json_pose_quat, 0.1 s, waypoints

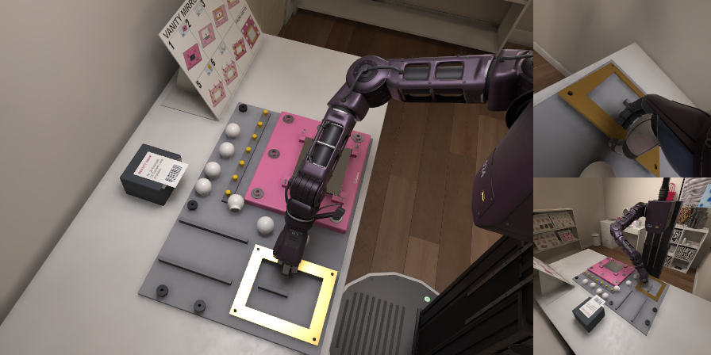R 404 103 29, 1 -8 -100, 1 100 -8, 21, tips 13 23 104, 19 56 105, 5 56 105, -8 33 54, -18 33 48. Base. Camera 369 517 943, 15 -55 -82, -95 -32 4
{"arm": {"position": [0.404, 0.103, 0.029], "rotation": [0.006, 0.002, 0.999, -0.041], "gripper": 0.021, "thumb": [0.013, 0.023, 0.104], "index": [0.019, 0.056, 0.105], "middle": [0.005, 0.056, 0.105], "ring": [-0.008, 0.033, 0.054], "little": [-0.018, 0.033, 0.048]}, "base": [0.000, 0.000, 0.000]}

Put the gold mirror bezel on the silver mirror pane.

{"arm": {"position": [0.404, 0.103, 0.030], "rotation": [0.006, 0.002, 0.999, -0.042], "gripper": 0.006, "thumb": [0.016, 0.050, 0.093], "index": [0.018, 0.041, 0.100], "middle": [0.005, 0.041, 0.099], "ring": [-0.008, 0.033, 0.051], "little": [-0.017, 0.033, 0.046]}}
